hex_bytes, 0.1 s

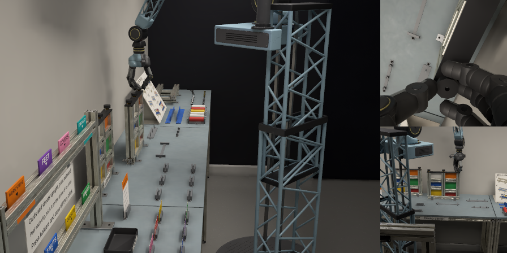R -264 516 2500, 0 100 0, -96 0 -27, 23, tips 0 -20 174, 30 5 173, 0 27 179, -30 6 172. Base. Camera 1621, 0 28 96, 100 -1 0

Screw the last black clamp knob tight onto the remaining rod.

80B7F98007F881AA79F11800800800800800800800800800800800800800800800
